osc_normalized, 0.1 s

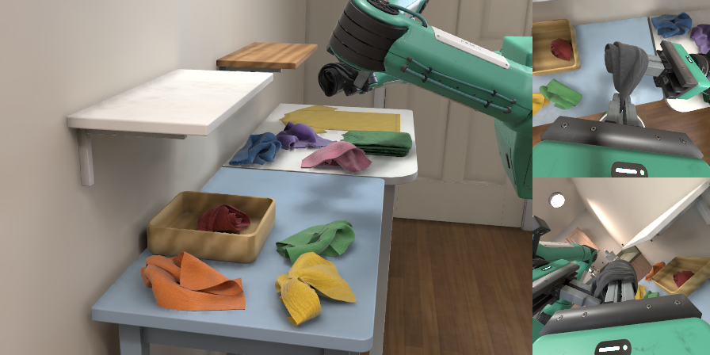R 524 -48 1102, 25 96 13, 84 -15 -52, 4. L 457 -26 1099, 42 -15 -90, -34 -94 0, 7. Base. Camera 376 1408 1328, 19 -93 -31, -98 -21 1

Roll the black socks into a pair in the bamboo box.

[0.000, 0.000, 0.000, 0.000, 0.000, 0.000, 1.00, 0.017, 0.008, -0.039, 0.000, 0.000, 0.000, 0.88, 0.000, 0.000, 0.000]
